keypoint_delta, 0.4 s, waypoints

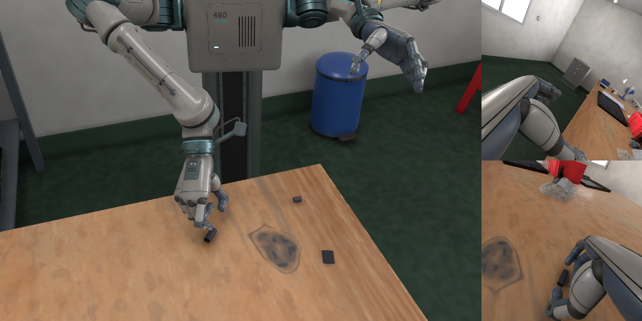R -49 714 677, 33 93 -14, -35 -1 -94, 22, tips 16 20 106, 16 77 105, 6 36 87, -9 31 78, -18 32 70. L 263 445 786, -32 33 -89, -93 4 35, 93, tips 15 10 122, 21 -103 119, 4 -105 123, -13 -106 119, -28 -102 98. Camera 746, 0 64 77, 100 0 0

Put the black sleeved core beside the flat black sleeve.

R479517491501501497491501491t500500500i500500500m500500500r500500500l500500500 L500500500
